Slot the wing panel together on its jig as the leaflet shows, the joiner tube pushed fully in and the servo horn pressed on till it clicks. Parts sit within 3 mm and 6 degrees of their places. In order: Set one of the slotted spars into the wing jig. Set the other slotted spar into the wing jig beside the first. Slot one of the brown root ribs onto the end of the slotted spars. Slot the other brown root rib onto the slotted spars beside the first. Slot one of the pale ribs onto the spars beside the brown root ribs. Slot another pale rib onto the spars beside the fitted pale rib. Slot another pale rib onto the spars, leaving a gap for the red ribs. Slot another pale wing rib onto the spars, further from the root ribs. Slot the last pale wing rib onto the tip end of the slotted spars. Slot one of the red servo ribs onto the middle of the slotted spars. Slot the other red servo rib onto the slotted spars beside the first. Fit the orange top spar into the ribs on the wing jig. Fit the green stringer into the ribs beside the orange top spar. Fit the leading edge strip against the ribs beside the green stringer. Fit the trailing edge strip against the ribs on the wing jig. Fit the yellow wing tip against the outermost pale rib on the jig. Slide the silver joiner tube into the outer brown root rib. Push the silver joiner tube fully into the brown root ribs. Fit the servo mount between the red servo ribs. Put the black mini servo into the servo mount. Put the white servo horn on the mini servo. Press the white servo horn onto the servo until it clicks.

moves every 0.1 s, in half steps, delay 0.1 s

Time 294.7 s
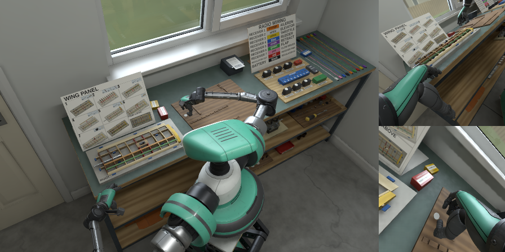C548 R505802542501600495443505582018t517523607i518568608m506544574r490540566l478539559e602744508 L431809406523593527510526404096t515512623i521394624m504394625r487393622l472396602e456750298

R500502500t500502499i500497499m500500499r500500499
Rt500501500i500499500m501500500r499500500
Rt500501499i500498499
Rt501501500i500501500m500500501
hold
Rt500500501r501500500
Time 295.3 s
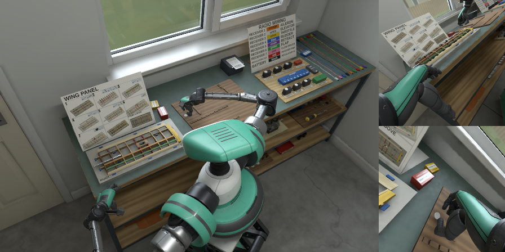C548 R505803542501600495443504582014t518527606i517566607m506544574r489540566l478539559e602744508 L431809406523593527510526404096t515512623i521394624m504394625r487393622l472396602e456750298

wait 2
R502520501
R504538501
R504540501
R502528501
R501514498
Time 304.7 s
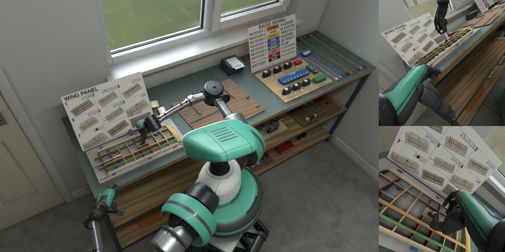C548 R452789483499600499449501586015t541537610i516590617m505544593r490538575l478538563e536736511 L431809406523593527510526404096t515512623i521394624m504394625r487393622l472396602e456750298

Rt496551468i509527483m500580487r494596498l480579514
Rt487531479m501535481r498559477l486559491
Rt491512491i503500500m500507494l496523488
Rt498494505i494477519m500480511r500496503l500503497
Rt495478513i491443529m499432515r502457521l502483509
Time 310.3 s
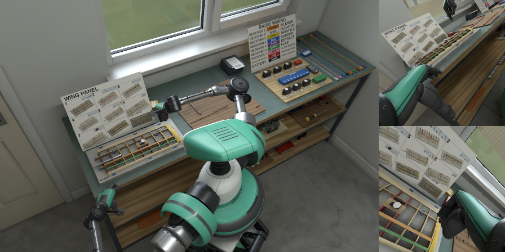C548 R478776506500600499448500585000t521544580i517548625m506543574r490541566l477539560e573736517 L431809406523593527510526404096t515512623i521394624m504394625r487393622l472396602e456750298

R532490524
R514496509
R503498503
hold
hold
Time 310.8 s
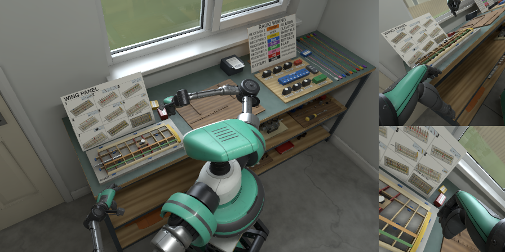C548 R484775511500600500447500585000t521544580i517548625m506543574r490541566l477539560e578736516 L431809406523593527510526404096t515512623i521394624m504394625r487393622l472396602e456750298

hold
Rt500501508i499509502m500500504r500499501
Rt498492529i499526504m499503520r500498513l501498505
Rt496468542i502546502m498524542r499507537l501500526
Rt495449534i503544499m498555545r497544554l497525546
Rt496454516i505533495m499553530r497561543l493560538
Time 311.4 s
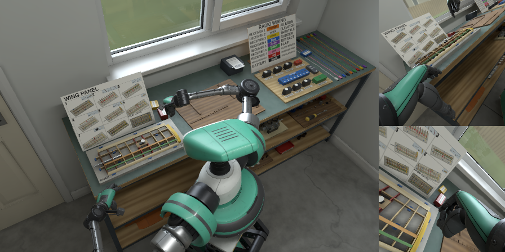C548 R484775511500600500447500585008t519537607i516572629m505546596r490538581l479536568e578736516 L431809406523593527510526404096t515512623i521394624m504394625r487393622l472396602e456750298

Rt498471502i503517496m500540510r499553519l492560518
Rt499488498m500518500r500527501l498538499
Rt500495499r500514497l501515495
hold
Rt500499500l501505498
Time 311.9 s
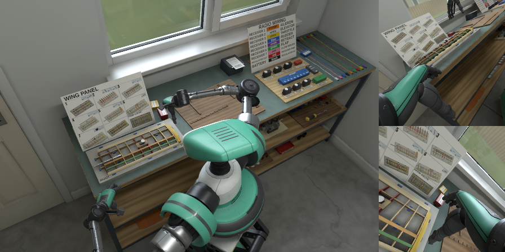C548 R484775511500600500447500585096t515489623i521606624m504605625r488601623l471599605e578736516 L431809406523593527510526404096t515512623i521394624m504394625r487393622l472396602e456750298

Rr500502500l500503498
R500498500
R500496500
hold
hold
hold
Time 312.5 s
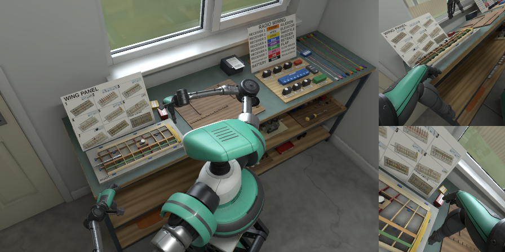C548 R483774511500600500447500585096t515488623i521606624m504606625r488607622l473602604e578736516 L431809406523593527510526404096t515512623i521394624m504394625r487393622l472396602e456750298

Rt505503501i501502499m500501500
Rt534524502i501508497m500508499r500503499
Rt557554489i503523487m500525494r499512495l497506497
Rt554581469i504530480m500539484r497524488l492514490
Rt517589453i505527479m500536480r496528484l489518485
Rt487567461i503515486m500518488r496521486l490518483
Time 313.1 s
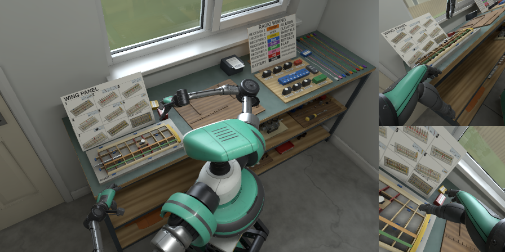C548 R483774511500600500447500585070t578550606i524632609m504638616r486625614l468609599e578736516 L431809406523593527510526404096t515512623i521394624m504394625r487393622l472396602e456750298

Ri501506493m500510490r497514487l494510489
Rt490512492i499499501m500503496r499506493l497504494
Rt496495505i493477518m500482512r500495503l499500500
Rt493480512i491445529m500432521r502457520l502478515
Rt482466512i492419523m501400491r505412505l510438513
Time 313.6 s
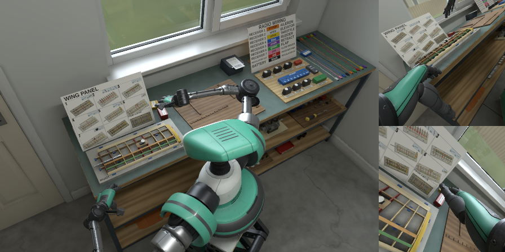C548 R483774511500600500447500585023t559598580i522630610m504641612r483638603l460622587e578736516 L431809406523593527510526404096t515512623i521394624m504394625r487393622l472396602e456750298

Rt470457502i498428507m502417460r507410467l516420484
Rt471463493i501457498m501457451r506441451l514441459
Rt480475494i501486497m501489472l509476463
Ri500499500m501498491l504498482
Rt493494496i499506501m501500497r500500494l501500494
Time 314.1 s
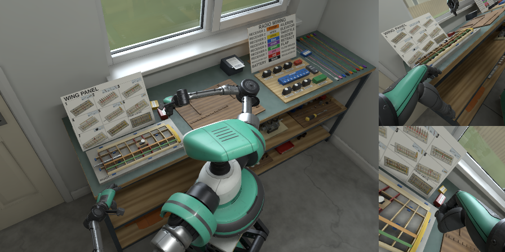C548 R484774511500600500447500585000t531551586i519541622m506544576r490539572l477538564e578736516 L431809406523593527510526404096t515512623i521394624m504394625r487393622l472396602e456750298

R499502502499492502500t492494495i498508502m500500499r500501495
R500506506501478503500t494496497i499502500
R501512511501468504500t497497498i500499500
R500514513501464504500i500499500
R497514514501462504500i500498500
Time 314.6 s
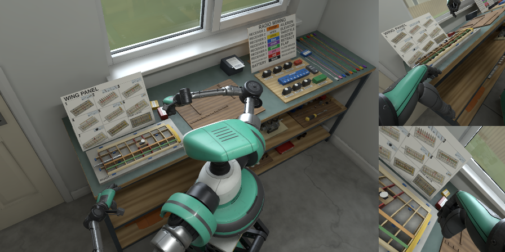C548 R483776512498600500434499575000t522544582i517547624m506544574r490540566l478538560e582738515 L431809406523593527510526404096t515512623i521394624m504394625r487393622l472396602e456750298

R497512514502460505500t499501499
R498514512502460505500i500499500
R500514513500462506500i500501500
R499514515500462506500
R499514515501462504500
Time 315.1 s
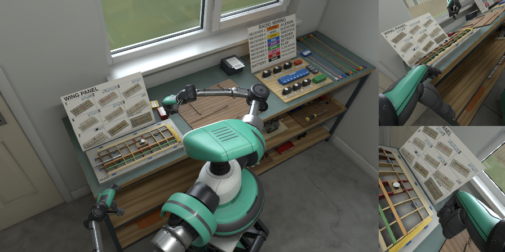C548 R482780515494600499412495547000t521544580i518546624m506544574r490540566l478538560e591741513 L431809406523593527510526404096t515512623i521394624m504394625r487393622l472396602e456750298

R497514514502460505500
R497514514502460505500
R497514514502462505500i500502501
R500514513501462504500
R499514515501460504500
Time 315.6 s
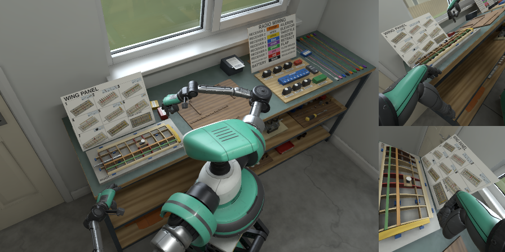C548 R481784519490599498401490514000t521544580i518546624m506544574r490540566l478538560e594742512 L431809406523593527510526404096t515512623i521394624m504394625r487393622l472396602e456750298

R497514514502460505500
R497516514502460505500
R497518514501462504500
R497522514501462504500
R497526514501460504500
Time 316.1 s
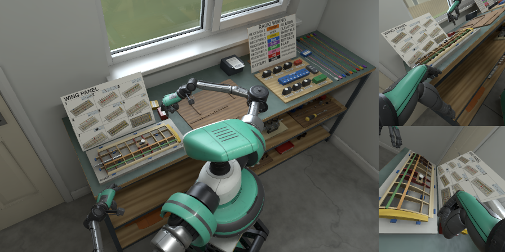C548 R480788522487599494403486478000t521544580i518547624m506544574r490540566l478538560e591743513 L431809406523593527510526404096t515512623i521394624m504394625r487393622l472396602e456750298

R498530512501462504500
R498532512501466503500e466502512
R499528508499474502500
R498518506499482502500
R501510503500490500500
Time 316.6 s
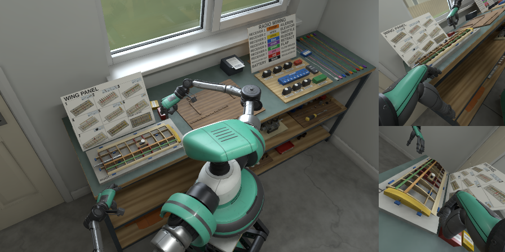C548 R480795525486599490414483451000t521544580i518547624m506544574r490540566l478538560e583744515 L431809406523593527510525404096t515512623i521394624m504394625r487393622l472396602e456750298

hold
R502500501
hold
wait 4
R501514498
R499530497
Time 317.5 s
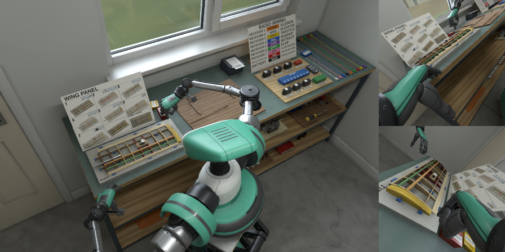C548 R480796525487599490416483449000t521544580i518547624m506544574r490540566l478538560e582745516 L431809406523593527510526404096t515512623i521394624m504394625r487393622l472396602e456750298

R499534497502500501500
R500526500
R501518498
R501512498
R499506497
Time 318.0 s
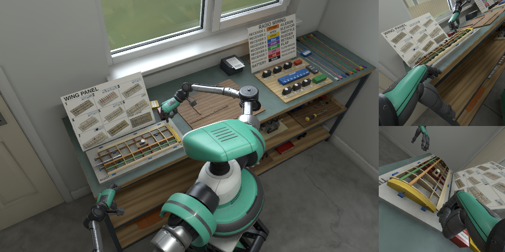C548 R479803525486599490416483449000t521544580i518547624m506544574r490540566l478538560e582746516 L431809406523593527510526404096t515512623i521394624m504394625r487393622l472396602e456750298

R496500499
R494498498
R495498496
R495500496
R495500496
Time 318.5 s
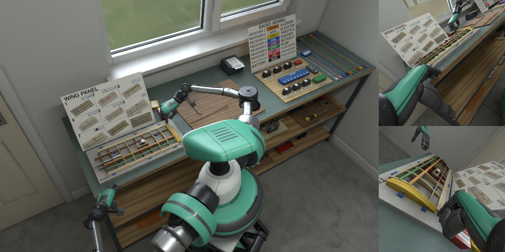C548 R479804524486599490416483449000t521544580i518547624m506544574r490540566l478538560e581746516 L431809406523593527510526404096t515512623i521394624m504394625r487393622l472396602e456750298

R495500496
R495498496
R495498496
hold
R498500499
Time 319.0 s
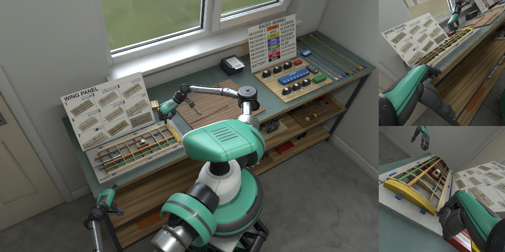C548 R477804523486599490416483449000t521544580i518547624m506544574r490540566l478538560e580747516 L431809406523593527510526404096t515512623i521394624m504394625r487393622l472396602e456750298

hold
hold
hold
R502494501
R506488502
R504474501
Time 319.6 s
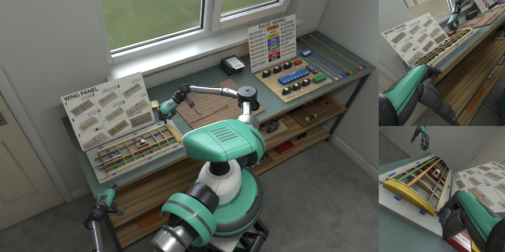C548 R477803524486599490416483449000t521544580i518547624m506544574r490540566l478538560e580746516 L431809406523593527510526404096t515512623i521394624m504394625r487393622l472396602e456750298

R502462501
R500454500
R500452500
R500454500
R500456500
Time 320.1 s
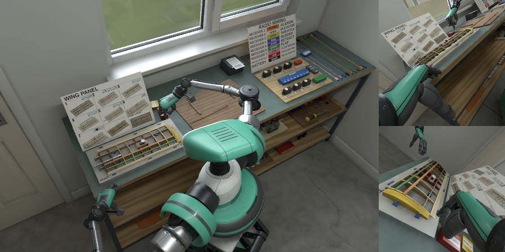C548 R478793524486599490416483449000t521544580i518547624m506544574r490540566l478538560e581745516 L431809406523593527510526404096t515512623i521394624m504394625r487393622l472396602e456750298

R500462500
R500474500
R500486500
hold
hold
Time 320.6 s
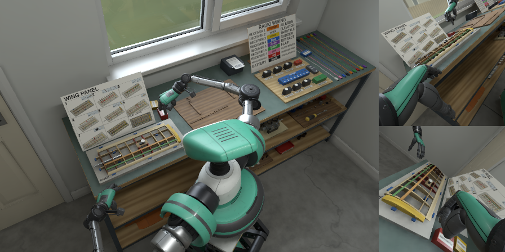C548 R478786524487599490416484449000t521544580i518547624m506544574r490540566l478538560e581743516 L431809406523593527510526404096t515512623i521394624m504394625r487393622l472396602e456750298

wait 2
R518490496
R537476490
R560462487
R572454483
R574454483
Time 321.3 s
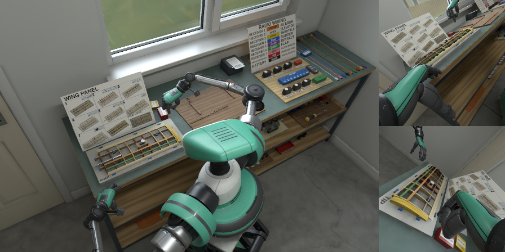C548 R484782522486599491416484449000t521544580i518547624m506544574r490540566l478538560e588743514 L431809406523593527510526404096t515512623i521394624m504394625r487393622l472396602e456750298

R565460484
R546470490
R530480493498500499500
R518490496
R509494499
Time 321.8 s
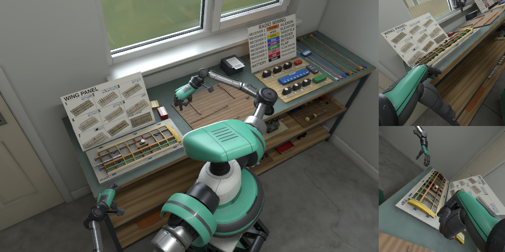C548 R500772519486599491416483449000t521544580i518547624m506544574r490540566l478538560e601742508 L431809406523593527510526404096t515512623i521394624m504394625r487393622l472396602e456750298

R504496499
hold
hold
hold
Rt500500502i499503501m500500501
Rt499498518i498518504m500501512r500499505l500500501
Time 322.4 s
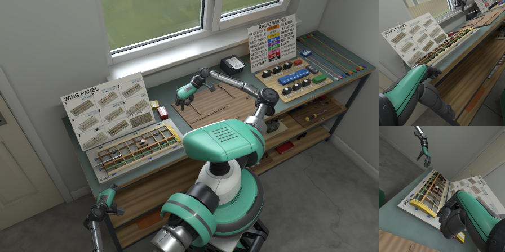C548 R500772519486599490416483449000t521544580i518548624m506544574r490540566l478538560e602742508 L431809406523593527510526404096t515512623i521394624m504394625r487393622l472396602e456750298

Rt497481538i500538504m499512532r499501524l501497514
Rt495458541i501548500m498541547r498527550l499511539
Rt495448526i504536498m498554539r497554550l494542547
Rt498462508i502521496m499545518r498564530l493563529
Rt499480498i503511497m500525502r500538508l496555505
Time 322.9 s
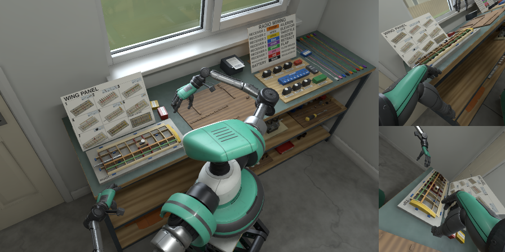C548 R500772519486599490416483449076t515500626i519597627m504586626r488575621l475560607e602742508 L431809406523593527510526404096t515512623i521394624m504394625r487393622l472396602e456750298

Rt500492498m500514499r500517498l500525496
Rm500508500r500508498l501509496
Rl500505497
hold
Rr500501500
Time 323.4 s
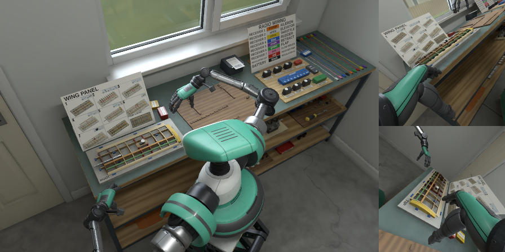C548 R500772519486599490416483449096t515487623i521604625m504606625r487607621l472604602e602742508 L431809406523593527510526404096t515512623i521394624m504394625r487393622l472396602e456750298

Ri500502499
hold
Rl500499501
hold
Rl499500500
hold
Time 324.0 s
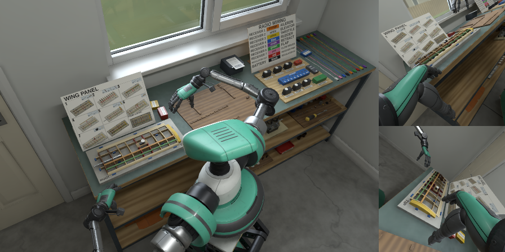C548 R500772519486599490416483449096t515487623i521602626m504606625r487607622l472604602e602742508 L431809406523593527510526404096t515512623i521394624m504394625r487393622l472396602e456750298

Rl500501500
hold
hold
hold
hold
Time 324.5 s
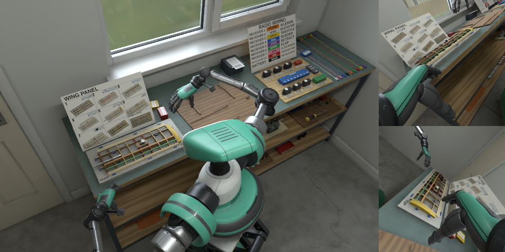C548 R500772519486599490416483449096t515487623i521601626m504606625r487607622l472604602e602742508 L431809406523593527510526404096t515512623i521394624m504394625r487393622l472396602e456750298

done
